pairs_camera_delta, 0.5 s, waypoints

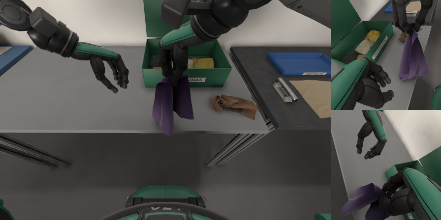R 20 -84 326, 0 63 77, -64 -59 49, 0, tips 17 42 122, 21 58 125, 4 57 125, -13 53 121, -28 55 110. L -139 -71 376, 20 77 61, -69 55 -47, 14, tips 15 -32 124, 21 -61 125, 4 -61 125, -13 -62 122, -28 -64 109. Base. Head 0 46. Camera 474, 0 -59 -81

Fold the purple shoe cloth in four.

R: position x=+0 y=+0 z=+0 grip=-1 thumb thumb_x=+0 thumb_y=+7 thumb_z=-2 index index_x=-1 index_y=-7 index_z=-2 middle middle_x=+0 middle_y=-3 middle_z=-1 ring ring_x=+0 ring_y=+1 ring_z=+0 little little_x=+0 little_y=+0 little_z=+0 | L: position x=+22 y=+21 z=+47 rotation rx=-12.9 ry=+12.4 rz=-6.0 grip=+10 thumb thumb_x=+0 thumb_y=+5 thumb_z=+0 index index_x=+0 index_y=-5 index_z=+0 middle middle_x=+0 middle_y=-5 middle_z=+0 ring ring_x=+0 ring_y=-5 ring_z=+0 little little_x=+0 little_y=-5 little_z=+0 | base forward=+0 left=+0 turn_left=+0.0 | head pan=+0.0 tilt=-0.1
